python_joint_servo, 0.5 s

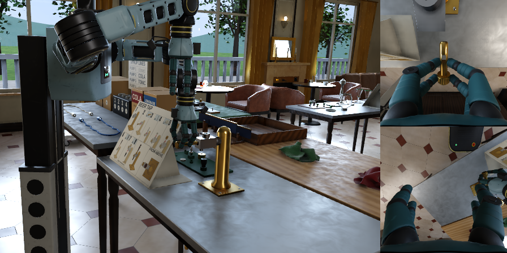R joints 122 75 -97 120 -71 106 137, 372 -302 419, 0 0 -100, 0 100 0, 112, tips 19 -66 131, 19 66 131, -19 66 131, -19 -66 131. L joints 92 0 -105 87 -87 75 25, 392 -86 203, -1 -1 -100, 49 -87 0, 7, tips 19 12 130, 19 -11 131, -19 -17 131, -19 18 130. Torso joints 811. Base. Camera 364 -1348 544, 4 98 -22, 100 -3 4
right.servo_j([2.127, 1.316, -1.693, 2.103, -1.232, 1.855, 2.399])
right.gripper.move(0.112)
right.move_thumb(0.019, -0.066, 0.131)
right.move_index(0.019, 0.066, 0.131)
right.move_middle(-0.019, 0.066, 0.131)
right.move_ring(-0.019, -0.066, 0.131)
left.servo_j([1.602, 0.005, -1.829, 1.517, -1.512, 1.305, 0.438])
left.gripper.move(0.007)
left.move_thumb(0.019, 0.012, 0.130)
left.move_index(0.019, -0.011, 0.131)
left.move_middle(-0.019, -0.017, 0.131)
left.move_ring(-0.019, 0.018, 0.130)
torso.move(0.811)
base.move(0.000, 0.000, 0.000)

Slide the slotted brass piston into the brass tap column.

right.servo_j([2.127, 1.316, -1.693, 2.103, -1.232, 1.855, 2.398])
left.servo_j([1.597, 0.090, -1.847, 1.562, -1.522, 1.287, 0.398])
left.gripper.move(0.000)
left.move_thumb(0.019, -0.010, 0.118)
left.move_index(0.019, 0.023, 0.107)
left.move_middle(-0.019, 0.018, 0.110)
left.move_ring(-0.019, -0.016, 0.110)
